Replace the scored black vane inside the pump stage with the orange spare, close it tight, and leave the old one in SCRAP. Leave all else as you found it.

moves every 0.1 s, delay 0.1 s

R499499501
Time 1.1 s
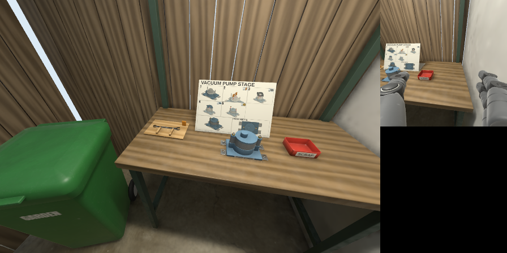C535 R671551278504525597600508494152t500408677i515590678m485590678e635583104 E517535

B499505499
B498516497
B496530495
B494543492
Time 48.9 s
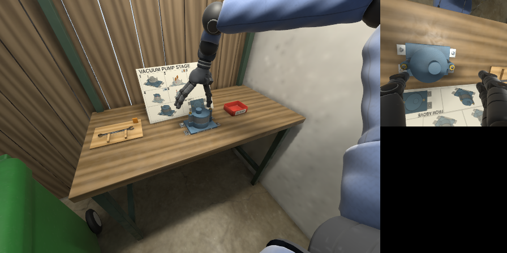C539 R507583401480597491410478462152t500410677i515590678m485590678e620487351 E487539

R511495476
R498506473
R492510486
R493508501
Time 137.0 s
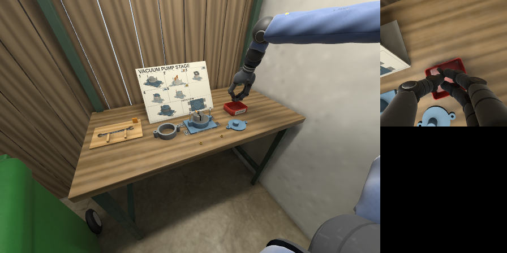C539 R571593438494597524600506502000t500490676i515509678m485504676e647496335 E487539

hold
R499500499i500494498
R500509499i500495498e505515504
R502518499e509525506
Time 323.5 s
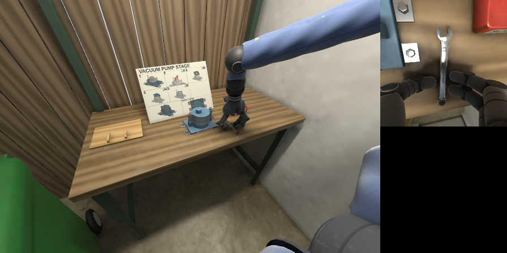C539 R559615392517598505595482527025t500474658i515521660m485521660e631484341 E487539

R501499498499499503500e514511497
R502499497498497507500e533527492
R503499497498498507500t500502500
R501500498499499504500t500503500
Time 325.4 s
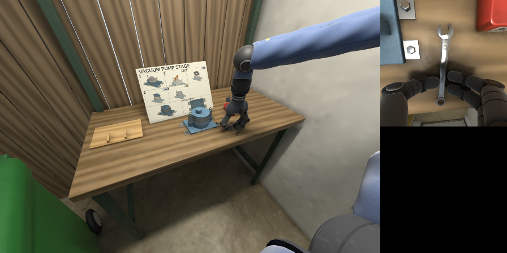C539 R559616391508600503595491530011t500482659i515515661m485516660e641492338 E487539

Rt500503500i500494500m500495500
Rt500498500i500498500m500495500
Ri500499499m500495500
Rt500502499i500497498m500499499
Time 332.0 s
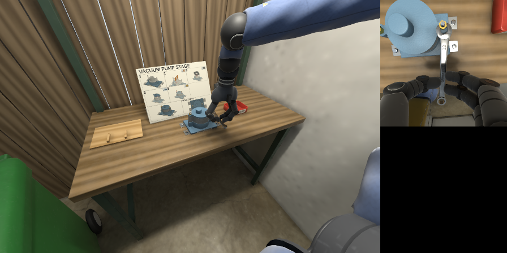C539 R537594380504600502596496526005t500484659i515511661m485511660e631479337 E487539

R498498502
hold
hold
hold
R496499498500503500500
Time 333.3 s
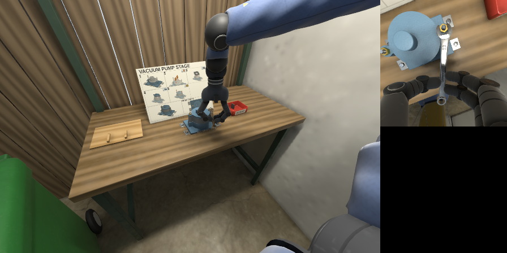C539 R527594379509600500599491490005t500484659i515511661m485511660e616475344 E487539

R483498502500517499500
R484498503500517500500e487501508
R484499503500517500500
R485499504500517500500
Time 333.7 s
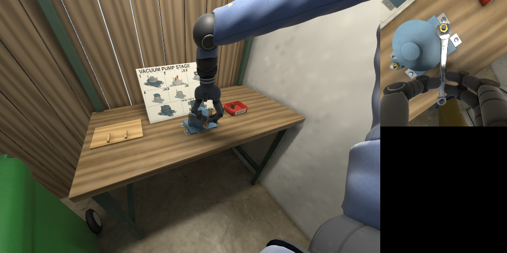C539 R520593381510599497593490465005t500484659i515511661m485511660e609475348 E487539

R487499504500515500500
R492498502500508500500
R497498500
hold
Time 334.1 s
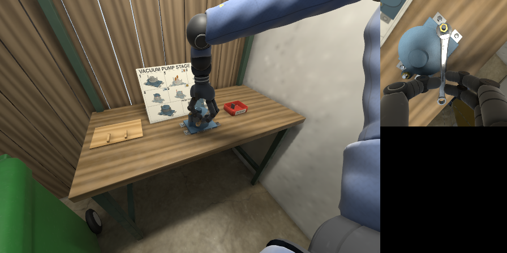C539 R516594382509599495586489449005t500484659i515511661m485512661e607476350 E487539

hold
R499499499500500499500
R500499499
R500498498500499499500
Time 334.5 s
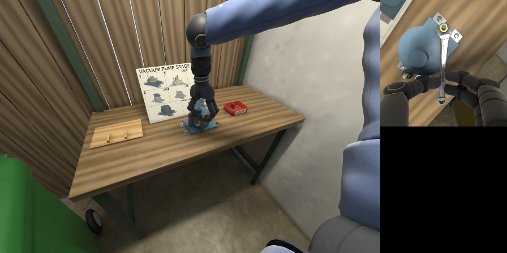C539 R516594382510599495586489449005t500484659i515511661m485512661e606475350 E487539

R501498498
R501499498500499500500
R501499498500498500500
hold
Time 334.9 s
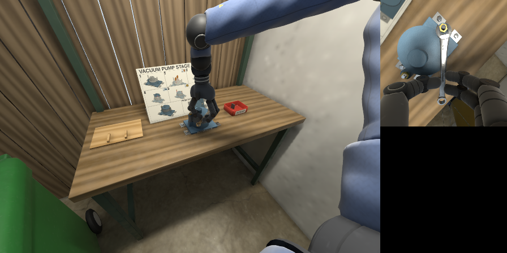C539 R517594382510599495587489451005t500484659i515511661m485512661e607475350 E487539

hold
hold
R500498498501500501500t500511494i500487491m500490494
R501498497502499502500t500510494
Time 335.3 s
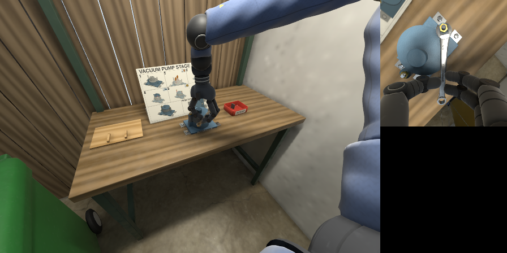C539 R517594382510599495587489452005t500484659i515511661m485511661e607475350 E487539

R501498496502499502500t500510495i500488492m500491495
R499498495t500509495m500492495
R498498493i500489492
R498498493t500509495
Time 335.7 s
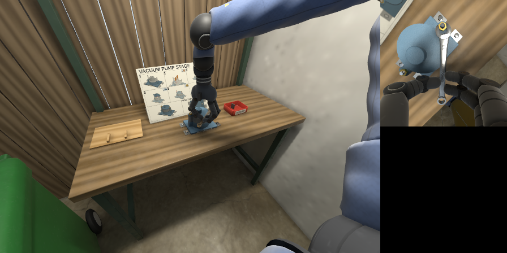C539 R517594380508600497588492453005t500483659i515511660m485511660e610476349 E487539

R498497493i500489493m500493496
R498497493
R498498495
Ri500490493e500499499
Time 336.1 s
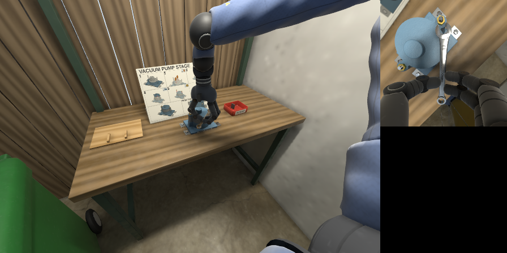C539 R516593378508600497588492453005t500483660i515511660m485511660e610476349 E487539

hold
hold
R504496498501496505500
R509493497501492509500
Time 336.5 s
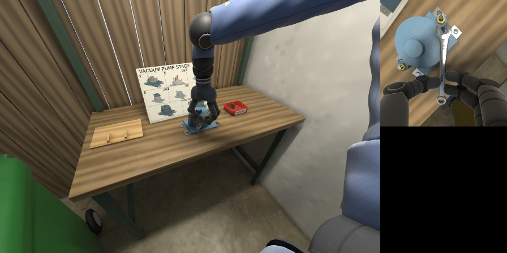C539 R517593378505600498589494455005t500483660i515511660m485511660e614476347 E487539

R517492495501486508500
R521492495501480505500
R522494496500477502500e527505485
R523496498500476500500e521502486
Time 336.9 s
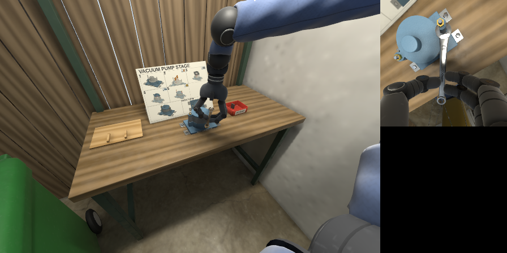C539 R525590376497600498598503481005t500483660i515511660m485511660e628480340 E487539

R524497501500475500500e519504487
R525498503501474500500e518505488
R525499505501474499500e516504490
R524498506501475499500e513504492
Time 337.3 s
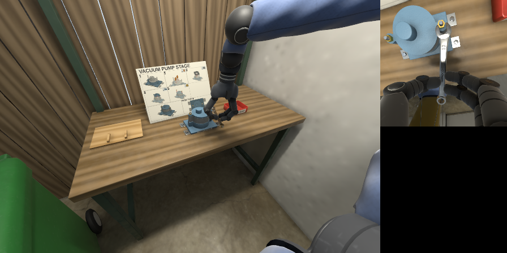C539 R537590378498600497598503521005t500483660i515511660m485511660e636481334 E487539

R520498509500477499500e511504494
R517499509500479499500e508503495
R512499507501484500500e506503496
R508498505501489500500
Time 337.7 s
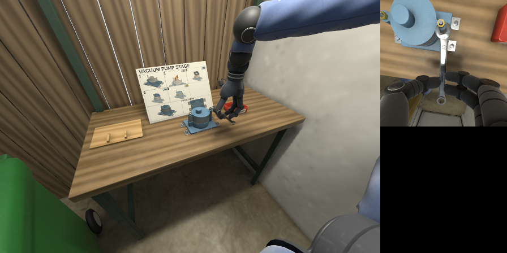C539 R545590382498600497586503550005t500483660i515511660m485511660e640482331 E487539

R504498502
hold
R499498499501500499500
hold
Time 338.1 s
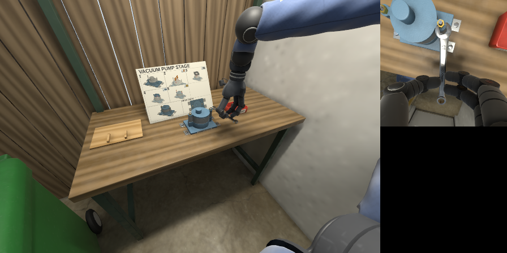C539 R546590383499600497584502554005t500483660i515511660m485511660e640482331 E487539

R499499498500500500500
R497501496500503501500
R495503494499505501500
R496504494499504501500
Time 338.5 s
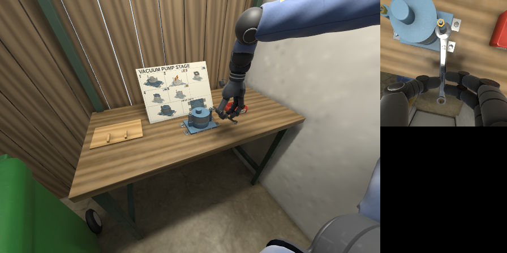C539 R545591382498600497586503551005t500483660i515511660m485511660e640483332 E487539

R498504497
R500503499
R500502499
R499500499
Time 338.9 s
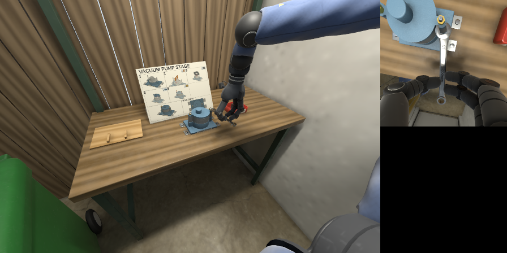C539 R545593381498600496587504550005t500483660i515511660m485511660e641484332 E487539

R498499499
hold
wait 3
R499499500501500500500
hold
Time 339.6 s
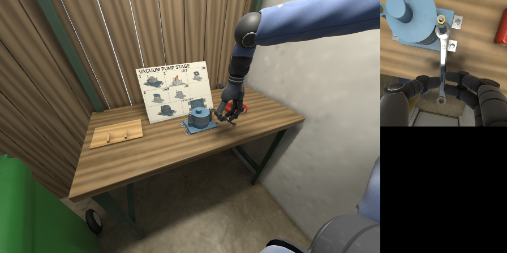C539 R545594382498600496587504550005t500483660i515511660m485511660e640484333 E487539

R498499500
hold
R499498500i500491494m500494497
R500498500
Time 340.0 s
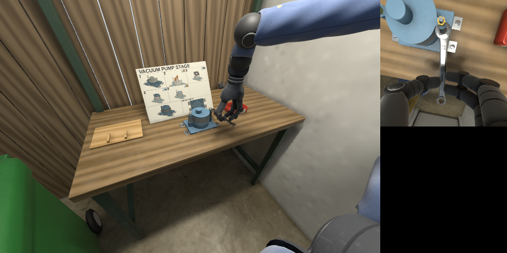C539 R544594382498600497587504550005t500483660i515511660m485511660e640484333 E487539

hold
R499499499
R498499499
R498498499
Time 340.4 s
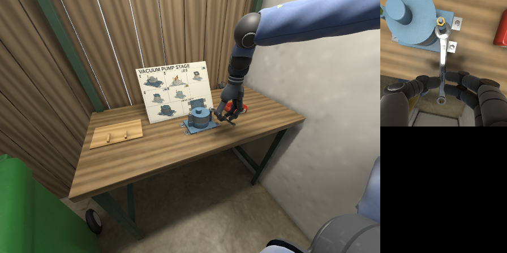C539 R544594382498600497587504550005t500483660i515511660m485511660e640484333 E487539

R498498500
R498498500
R497498501
R497498501
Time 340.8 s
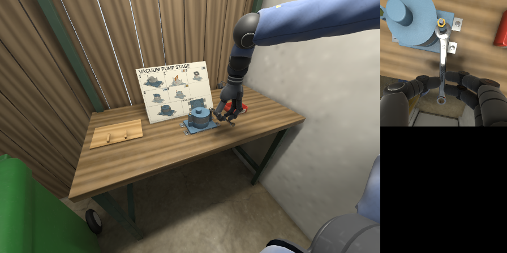C539 R544594383498600497587504550005t500483660i515511660m485511660e639484334 E487539

R497498501
R497498501
R496499502
hold
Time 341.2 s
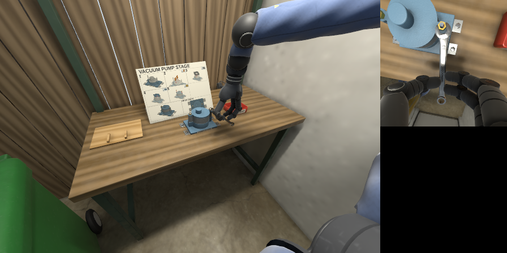C539 R543594384498600497587504550005t500483660i515511660m485511660e638484335 E487539

hold
hold
R499498499
hold
R498498498501502499500t500513491i500489493m500491495
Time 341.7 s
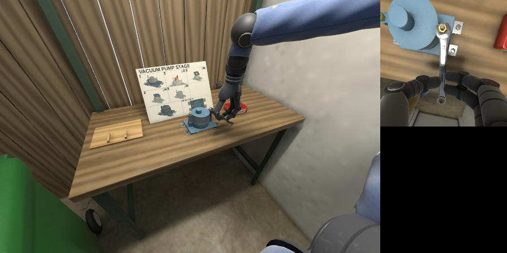C539 R542594384498600497587504550005t500483660i515511660m485511660e638484335 E487539

R496498497501504498500t500514491i500488493
R493498495502507497500t500515491i500487493m500489495
R490498494503510496500e487492505
R487498493502513495500e482490507
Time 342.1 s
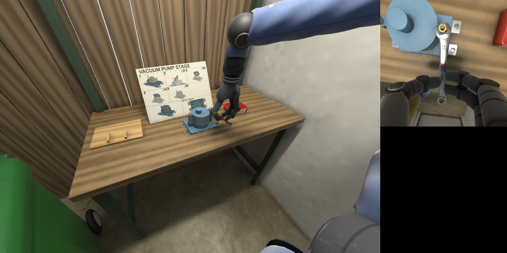C539 R540594383502600500591498541005t500484660i515511661m485511661e634481336 E487539

R485498493502516495500e479491510
R483499493502518495500e477491511
R483499494501518495500
R483498495500517496500
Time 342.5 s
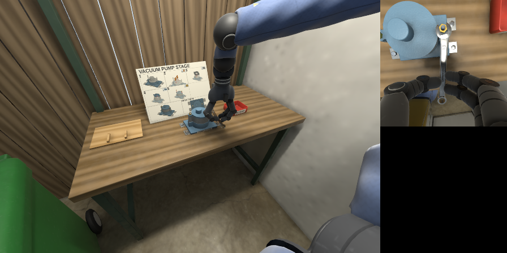C539 R534594380510600501598490516005t500484660i515511661m485512662e622476341 E487539

R483498496500517498500i500485491m500488493
R483498497500518500500
R483498498500518500500
R483498500500517500500e486500509
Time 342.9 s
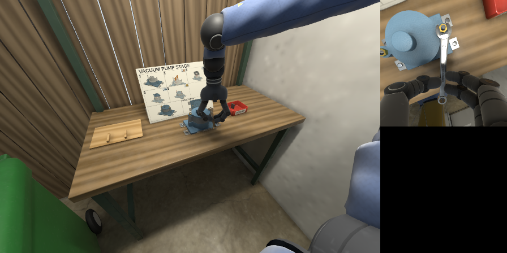C539 R527593380511599498599488490005t500485660i515511661m485512662e615475345 E487539

R483498501500517500500e486500508
R483498502500517500500
R484499503500517500500
R484498504500517500500
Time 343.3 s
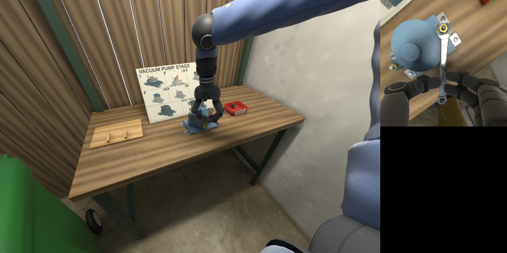C539 R520594381511599495593488465005t500485660i515511662m485512662e609475349 E487539

R485498504500516500500
R488498503500511500500
R494498501500505500500
R497498500i500485490m500487492
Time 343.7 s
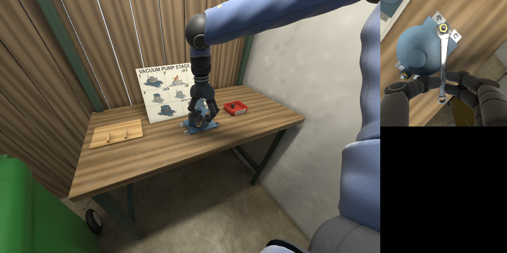C539 R516594382511599493586487451005t500485660i515512662m485512662e606476351 E487539

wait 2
R498498499
R499498499500500500500
R500498498500499500500
R501498498
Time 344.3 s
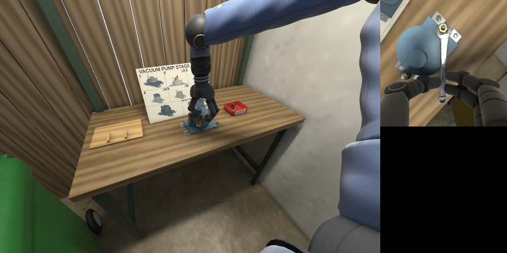C539 R517594382511599493586487451005t500485660i515511662m485512662e606476351 E487539

R502498497500498500500
hold
R501498498500499500500
hold
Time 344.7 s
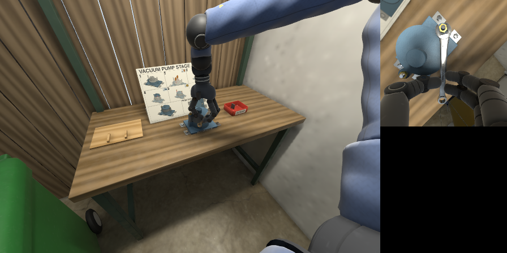C539 R517593382511599493588487453005t500485660i515511662m485512662e607476350 E487539

hold
hold
R501499498502500503500t500512492i500486491m500488492
R501498497503499507500
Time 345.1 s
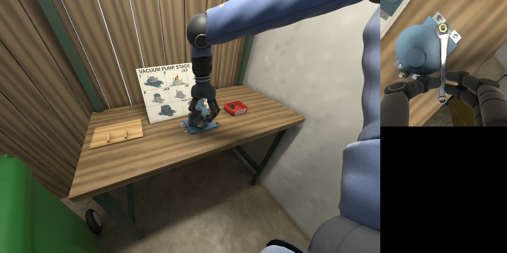C539 R517593382510599494588488454005t500485660i515511661m485512662e607476350 E487539

R501498495t500511493i500487492m500489493
R500498495501500502500t500511494i500488493m500490494e507501497
R498498494t500511494i500489493
R498498493t500510494m500491494
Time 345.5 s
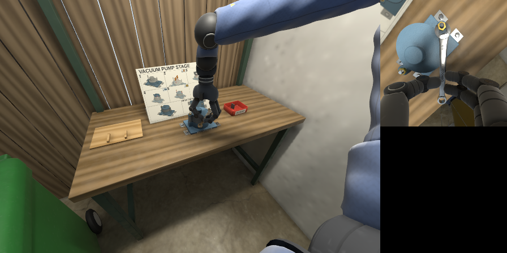C539 R518594380504600497589495455005t500484660i515511661m485511661e614478348 E487539

R498498493
R498498493
hold
hold
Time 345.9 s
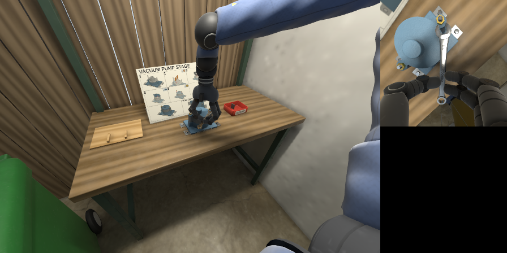C539 R517593378504600497589495454005t500484660i515511661m485511661e614478348 E487539

hold
R505495498501495502500
R511492497502489504500
R517491496502484503500
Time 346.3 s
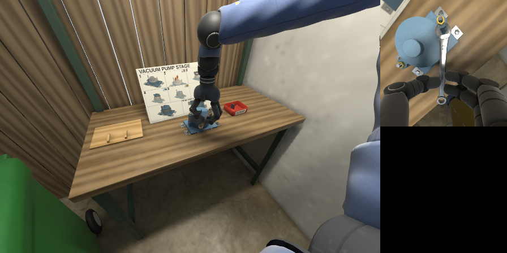C539 R520592377501600498592498462005t500484660i515511661m485511661e620479345 E487539

R521492496501479501500e521500485
R522494497500476500500
R523496499500475499500
R525498501500475499500
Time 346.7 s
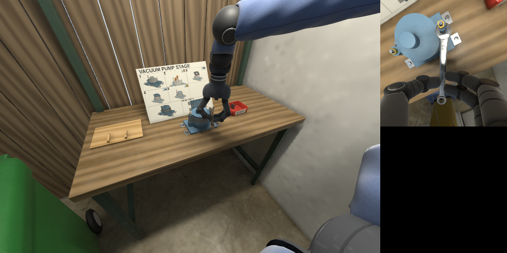C539 R530590377501600499600499497005t500484660i515511661m485511661e628479339 E487539

R525498504501475500500e519504487
R524498506501475500500
R522498507501475499500
R519499509501477499500
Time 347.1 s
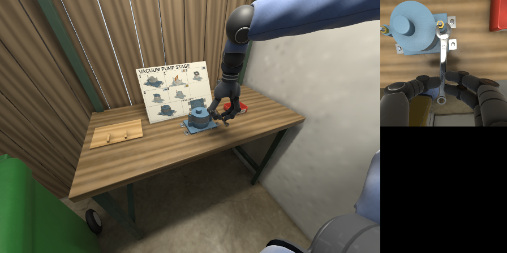C539 R541590380501600499594499535005t500484660i515511661m485511661e636481334 E487539

R516499510500480499500
R512499508500485499500
R507498505501490499500e504500496
R503498502501495500500
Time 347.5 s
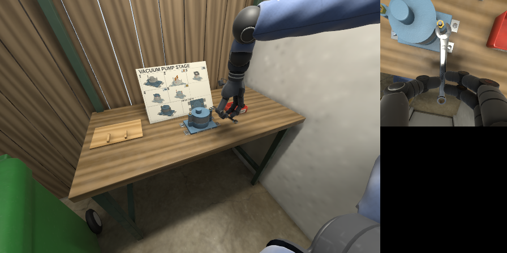C539 R547590384502600500583499556005t500484660i515511661m485511661e639481332 E487539

hold
hold
hold
R499501498
R500503496
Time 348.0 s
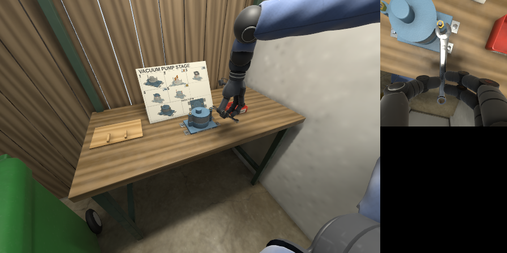C539 R547590384502600500582499557005t500484660i515511661m485511661e639482332 E487539

R500504497
R500503498
R500502498
R499502499
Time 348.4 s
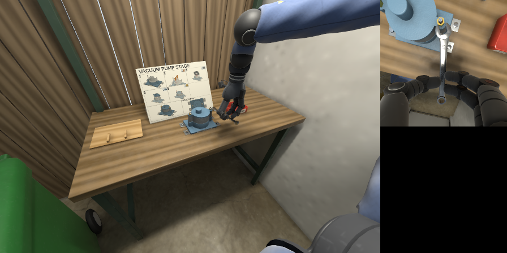C539 R547592383502600500582499557005t500484660i515511661m485511661e640483332 E487539

hold
R498500499
R499499499501499500500
hold
